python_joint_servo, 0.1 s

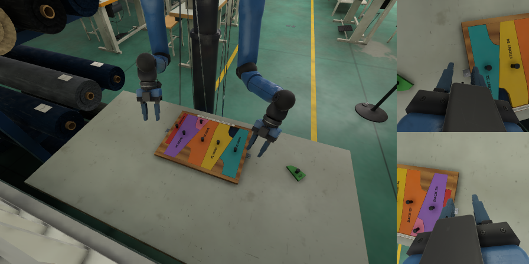R joints -10 -4 126 0 -91 3, 485 -144 127, 49 9 -87, 13 -99 -3, 42. L joints 22 8 101 24 -90 -51, 544 309 69, 43 -27 -86, -53 -85 0, 42. Torso joints 706. Base. Camera 997 161 684, -63 -12 -76, -17 98 -1
right.servo_j([-0.178, -0.076, 2.197, -0.002, -1.595, 0.055])
right.gripper.move(0.042)
left.servo_j([0.392, 0.138, 1.756, 0.423, -1.568, -0.884])
left.gripper.move(0.042)
torso.move(0.706)
base.move(0.000, 0.000, 0.000)

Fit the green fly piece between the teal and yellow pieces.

left.servo_j([0.497, 0.246, 1.611, 0.477, -1.615, -1.065])
